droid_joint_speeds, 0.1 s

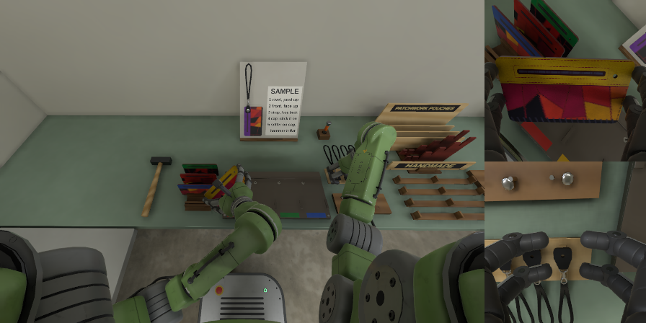R joints 25 -1 56 54 126 140 11, 494 -394 857, 0 0 -100, 1 100 0, 28, tips 18 -22 131, 18 22 130, -18 22 131, -18 -22 131. L joints -59 -28 44 111 73 138 -61, 400 51 976, 71 33 -62, 63 -71 33, 126, tips 18 75 145, 18 -76 145, -18 -76 145, -18 75 146. Torso joints 691. Base. Head 0 54. Camera 105 -1 1528, 58 0 -81, 0 -100 0

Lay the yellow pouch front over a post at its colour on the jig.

[0.00, 0.00, 0.00, 0.00, 0.00, 0.00, 0.00, 0.78, 0.000, 0.000, 0.000, 0.000, 0.000, 0.000, 0.000, 0.000, 0.000, 0.000, 0.000, 0.000, 0.22, 0.34, 0.41, -0.67, -0.23, 0.86, -0.31, 0.04, 0.000, 0.000, 0.000, 0.000, 0.000, 0.000, 0.000, 0.000, 0.000, 0.000, 0.000, 0.000, 0.000, 0.000, 0.000, 0.00, 0.00, 0.00]
